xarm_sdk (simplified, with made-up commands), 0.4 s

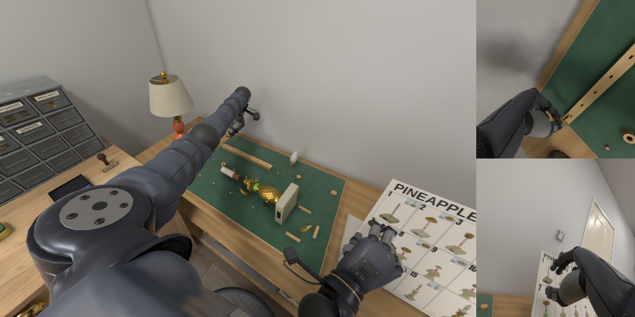R 430 -89 203, 89 -9 -45, 42 -28 86, 30, tips 15 24 125, 24 69 125, 6 69 125, -10 40 67, -21 39 60. L 622 515 89, -56 31 -77, -82 -7 57, 0, tips 14 -40 125, 16 -55 126, 7 -43 71, -10 -40 64, -21 -40 58. Base. Camera 114 50 612, 55 44 -71, 63 -78 0
right.set_servo_cartesian([429.6, -89.1, 202.5, 117.7, -12.4, 78.0])
right.set_gripper_position(265)
right.move_thumb(15.1, 24.3, 124.6)
right.move_index(23.7, 69.2, 125.1)
right.move_middle(6.1, 69.3, 125.1)
right.move_ring(-9.8, 40.2, 66.6)
right.move_little(-21.3, 39.0, 60.0)
left.set_servo_cartesian([621.7, 514.8, 89.0, 143.2, 16.9, -97.7])
left.set_gripper_position(0)
left.move_thumb(14.2, -39.5, 125.1)
left.move_index(16.1, -55.0, 126.2)
left.move_middle(6.5, -43.5, 71.2)
left.move_ring(-9.7, -40.3, 63.7)
left.move_little(-21.3, -39.6, 57.5)
base.move(0.0, 0.0, 0.0)

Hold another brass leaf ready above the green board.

right.set_servo_cartesian([429.3, -88.6, 202.7, 117.7, -12.4, 78.0])
right.move_thumb(15.2, 24.1, 124.2)
right.move_index(23.7, 68.6, 125.1)
right.move_middle(6.0, 69.0, 125.0)
right.move_ring(-9.9, 40.4, 66.2)
right.move_little(-21.4, 39.0, 59.5)
left.set_servo_cartesian([601.2, 474.6, 113.5, 142.8, 16.4, -107.6])
left.move_thumb(14.8, -43.2, 123.6)
left.move_index(16.5, -52.2, 124.8)
left.move_middle(6.5, -43.5, 71.1)
left.move_ring(-9.8, -40.4, 63.5)
left.move_little(-21.0, -39.6, 57.4)
